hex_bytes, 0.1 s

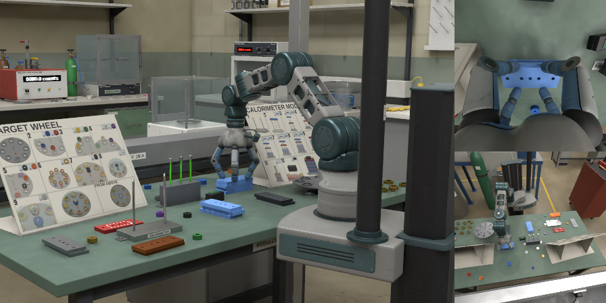R 29 429 2114, 0 100 0, -100 0 4, 62, tips 0 -41 157, 40 0 157, 0 40 157, -40 0 157. Base. Camera 1342, 0 16 99, 100 -1 0

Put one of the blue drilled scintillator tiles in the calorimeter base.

7FF8047EB800800800B858008008007E58007F98007E07F981A8007F9800800800
